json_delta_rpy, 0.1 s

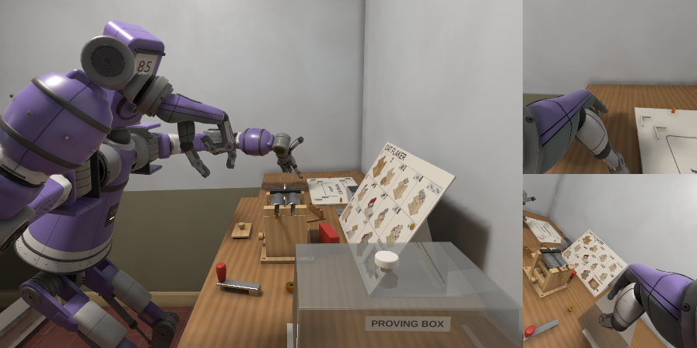R 486 -341 319, 19 9 -98, 89 41 21, 17, tips 15 24 124, 15 69 125, 7 43 74, -10 40 66. L 603 547 70, 42 22 -88, 44 -90 -1, 70, tips 15 12 123, 15 -104 124, 6 -43 74, -10 -40 66. Base. Camera 631 -863 437, -13 96 -25, 99 11 -6

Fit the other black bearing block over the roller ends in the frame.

{"right": {"grip": 0.17}, "base": {"forward": 6.4, "left": 12.1, "turn_left": -2.0}}
